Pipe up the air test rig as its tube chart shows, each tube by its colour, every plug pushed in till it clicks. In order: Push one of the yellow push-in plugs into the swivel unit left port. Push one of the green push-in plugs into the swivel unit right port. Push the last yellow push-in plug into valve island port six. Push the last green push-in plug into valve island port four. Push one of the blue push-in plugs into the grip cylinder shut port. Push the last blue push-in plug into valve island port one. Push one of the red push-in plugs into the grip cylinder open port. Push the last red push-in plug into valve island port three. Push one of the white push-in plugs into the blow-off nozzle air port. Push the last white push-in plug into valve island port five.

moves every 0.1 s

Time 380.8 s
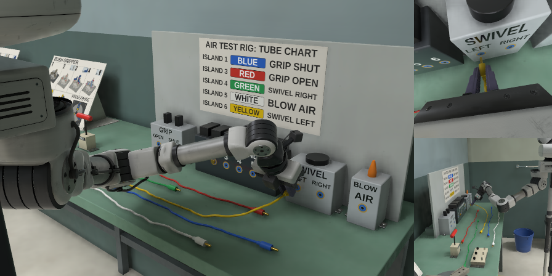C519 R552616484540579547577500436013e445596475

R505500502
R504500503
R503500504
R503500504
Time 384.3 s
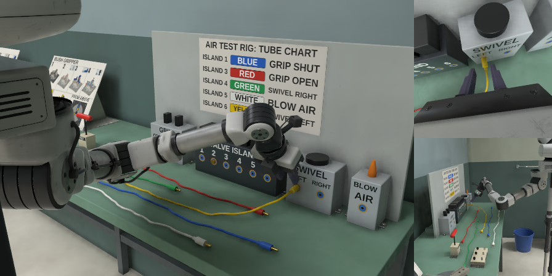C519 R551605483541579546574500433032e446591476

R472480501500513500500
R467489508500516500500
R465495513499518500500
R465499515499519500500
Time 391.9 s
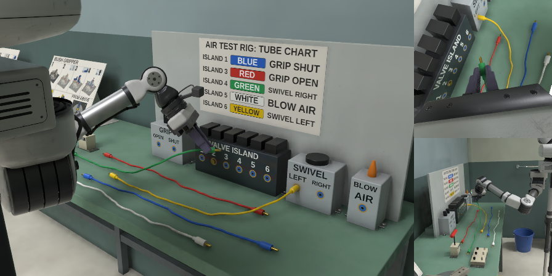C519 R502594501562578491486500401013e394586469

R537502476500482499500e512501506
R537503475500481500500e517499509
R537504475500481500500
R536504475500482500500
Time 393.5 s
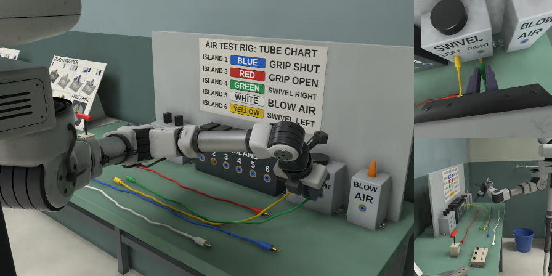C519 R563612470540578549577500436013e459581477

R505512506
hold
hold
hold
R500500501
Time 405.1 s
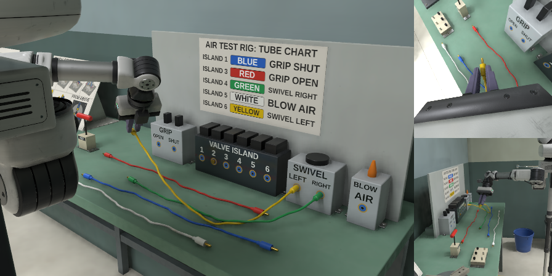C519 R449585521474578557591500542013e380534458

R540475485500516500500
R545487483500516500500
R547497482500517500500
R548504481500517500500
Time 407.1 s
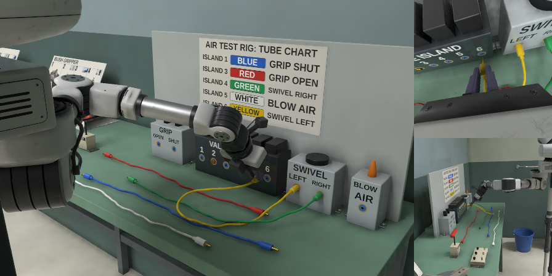C519 R534613496540578548577501436013e423553481

R502512505e501506501
R500504502e501498500
Re499498500
hold
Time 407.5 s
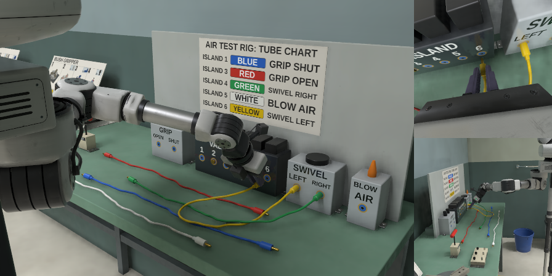C519 R534616498540578548577501436013e423554481

hold
hold
hold
hold
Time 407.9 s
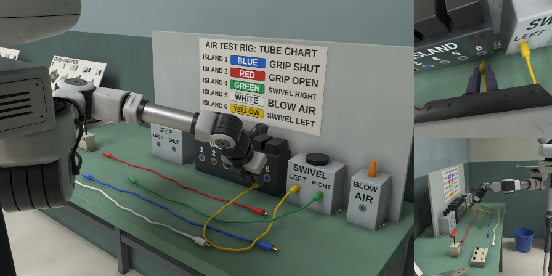C519 R534616498540578548577501436013e423555481

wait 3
R502501501
R504502502500500499500
R505502502
R504501503
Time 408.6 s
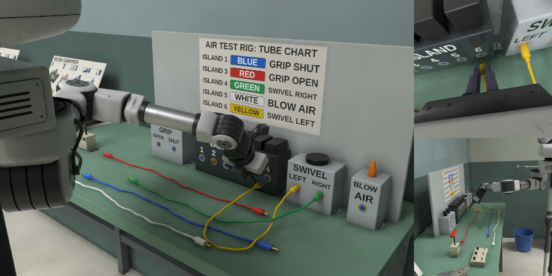C519 R536617498540578548577500436013e424555481

R504500504
R504500504
R504499505
R505499507
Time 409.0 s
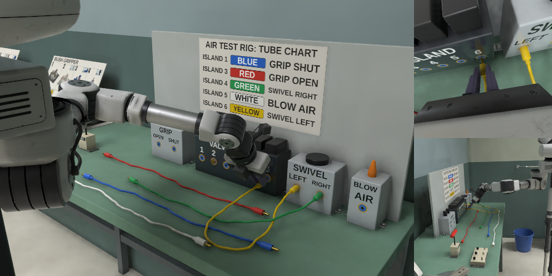C519 R536617499539579548577500436013e426555481

R507500508
R508500510
R508499512
R509499513
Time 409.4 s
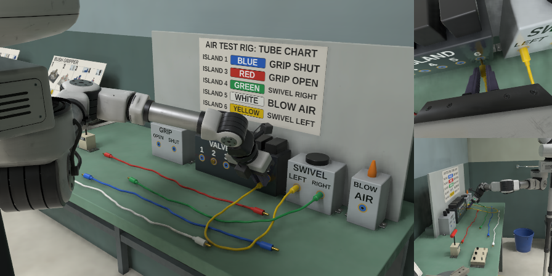C519 R537617499539580547577500436014e427555481

R509499513
R509500513
R508500513
R506500510
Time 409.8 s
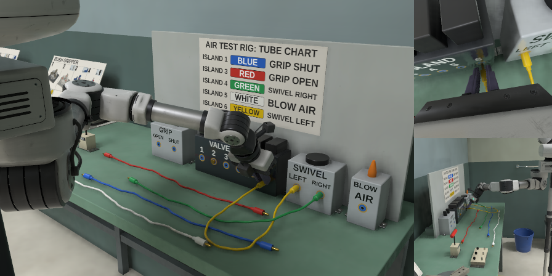C519 R539617501539579547577500436015e428556482

R503500506
R501500504
R500500502
R499499501
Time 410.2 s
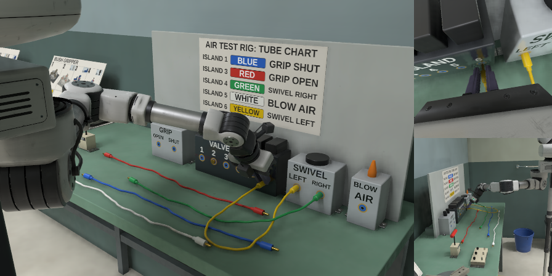C519 R539617501540578548577500436013e427556482

hold
hold
R500500501
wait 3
R501501501
R502501502
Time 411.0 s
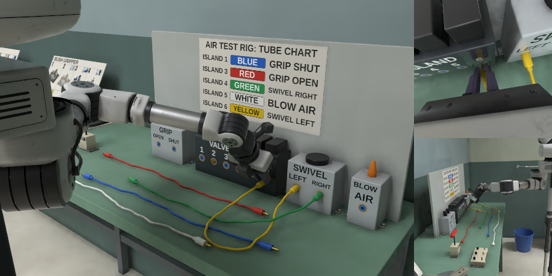C519 R539617502540578548577500436013e427556481

R504501504
R505501505
R506500507
R507499508
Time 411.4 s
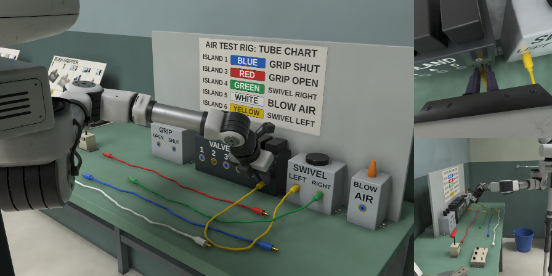C519 R539617502539579547577500436014e428556481

R506499508
R504499506
R502499505
R501499503
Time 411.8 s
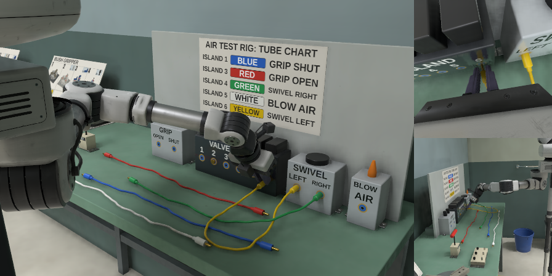C519 R539617502539579547577500436013e428556481

R500499501
R499500500
R499500500
hold
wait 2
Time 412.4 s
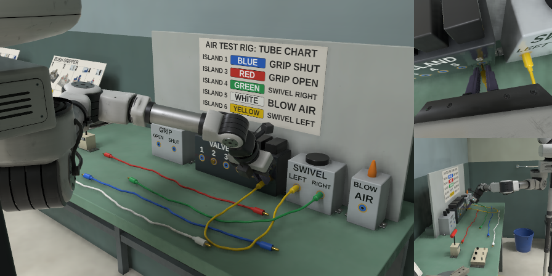C519 R539617502540578548577500436013e427557482

hold
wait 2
R502499502
R503499504
R504500505
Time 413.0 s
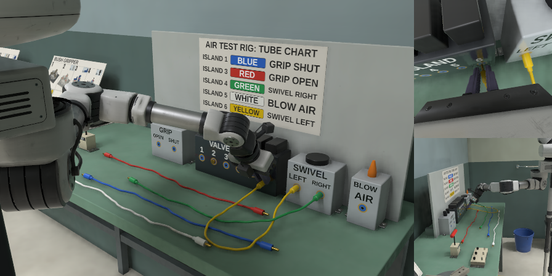C519 R539617502540578548577500436013e428556481

R505500506
R506500508
R508499509
R506499508
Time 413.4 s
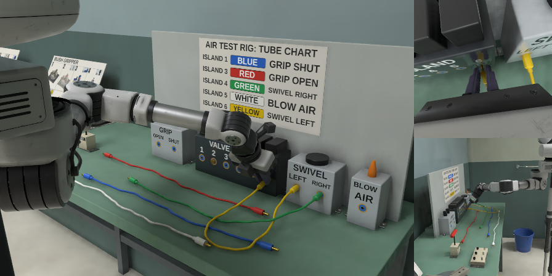C519 R539617502538580547577500436014e429556482

R504498506e499499500
R502499504e498499500
R501499502e497500500
R499499500e496501500
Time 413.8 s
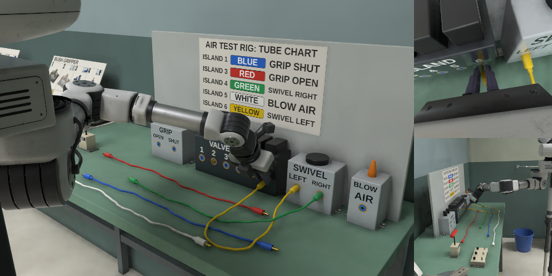C519 R539617502540578548577500436013e428556482

R498499499e497499499
hold
hold
R500499499
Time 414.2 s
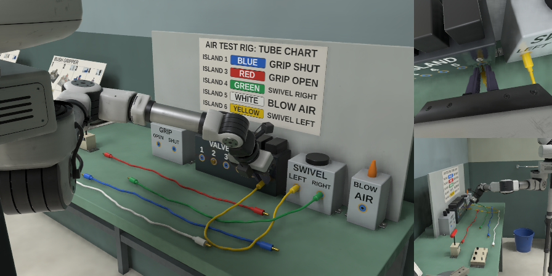C519 R539617502540578548577500436013e427555481

hold
hold
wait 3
R499501499
R498502498
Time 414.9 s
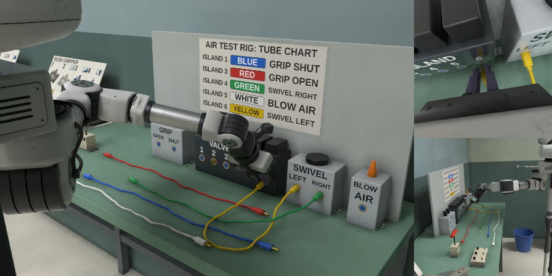C519 R539617501540578548577500436013e427556481

R497502497
R497503496
R497504496
R498505497
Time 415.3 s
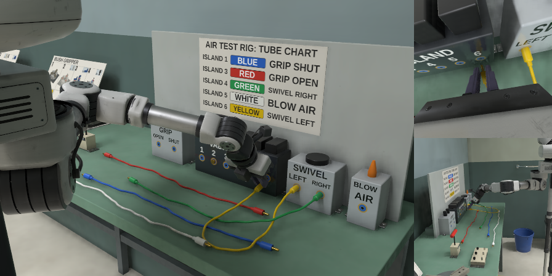C519 R537619500540578548577500436013e426556481

R498505498
R498505498
R498505498
R499505498
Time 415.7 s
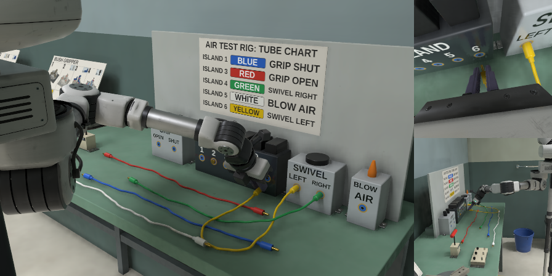C519 R537621499540578548577500436013e425558481

R499505499
R500506500
R500506500
R500506500
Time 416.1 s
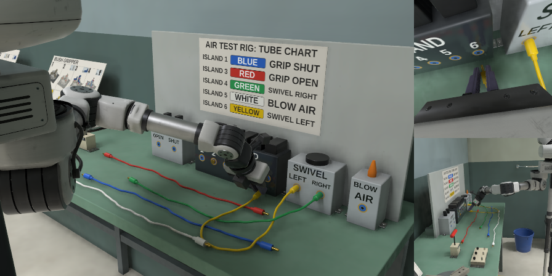C519 R537623499540578548577500436013e426559481

R500506500
R500506500
R500505500
R500505500
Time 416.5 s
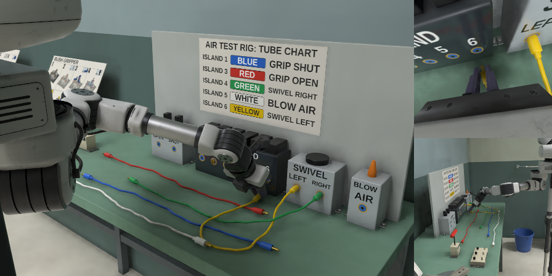C519 R537626499540578548577500436014e426561481

R500506500
R500500500
hold
hold
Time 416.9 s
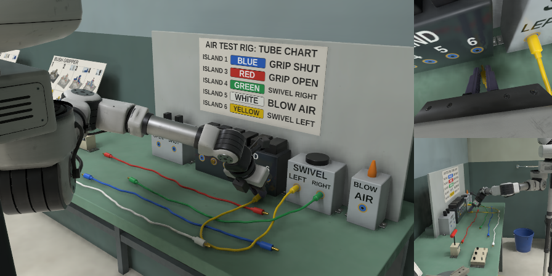C519 R537626499540578548577500436013e426561481

hold
hold
hold
R500500500500500500510
R500500500500500500506
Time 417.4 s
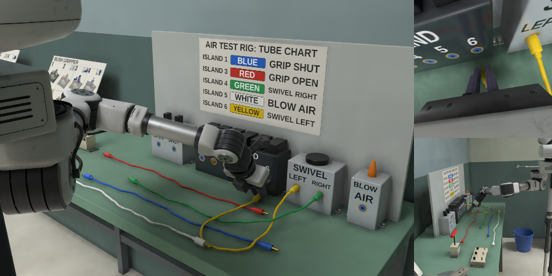C519 R536626499540578548577500436013e426561481

hold
hold
R499500499
R498499498
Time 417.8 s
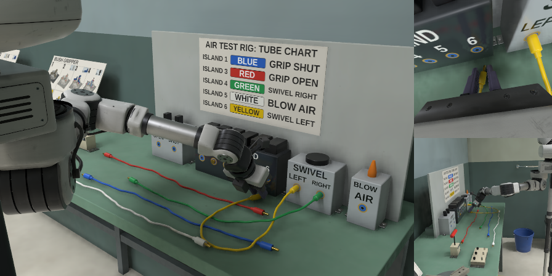C519 R536626498540578548577500436019e426561481

R497499496
R496499495
R495500495
R495500495
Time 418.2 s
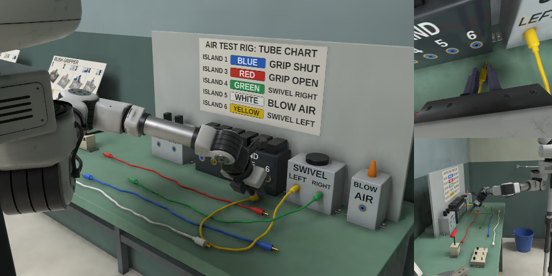C519 R534625496540578548577500436019e424561481

R496500495
R498500497
hold
hold
